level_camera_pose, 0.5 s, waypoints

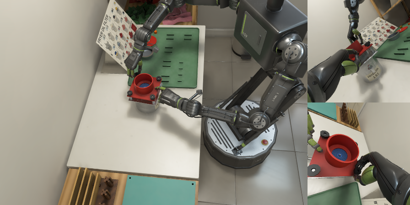R -202 1162 1002, 1 100 0, -68 1 -73, 20, tips 14 30 124, 24 65 125, 6 64 125, -10 40 64, -21 39 57. L -66 1212 865, -46 81 36, 64 58 -50, 0, tips 33 -78 95, 29 -110 121, 5 -40 64, -10 -38 58, -22 -37 55. Base. Camera 2087, -8 82 57, 100 9 0
R449791501501600500432501427020t500500500i500500500m500500500r500500500l500500500 L483803466454581536564558450000t500500500i500500500m500500500r500500500l500500500 B500500500

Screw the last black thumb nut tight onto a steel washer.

R449791500501600500400501506005t502512497i499495499m500494498r500500497l501501497 L484804466455582535565557450000i499509503
